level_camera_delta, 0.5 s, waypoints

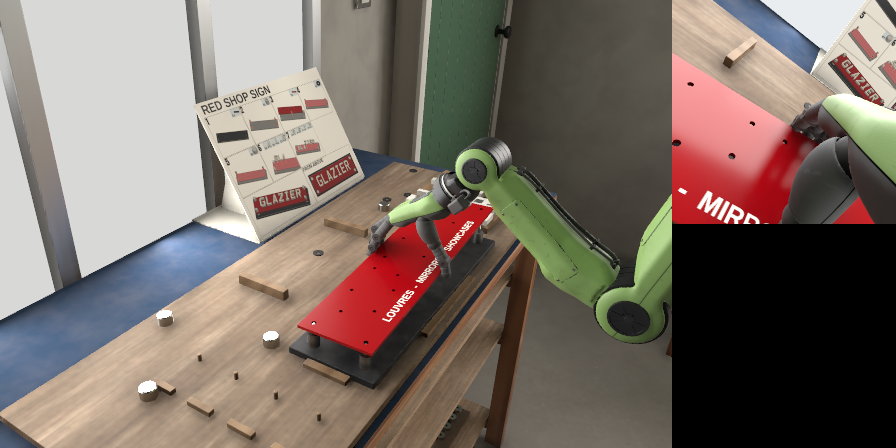R 126 507 857, 1 100 0, -84 0 54, 96, tips 16 -22 118, 21 114 120, 4 112 122, -12 114 117. Base. Camera 579, 0 45 89, 100 -1 0

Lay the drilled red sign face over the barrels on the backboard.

R500511500501499500500t500525507i499483506m500491502r499498501 B500500500
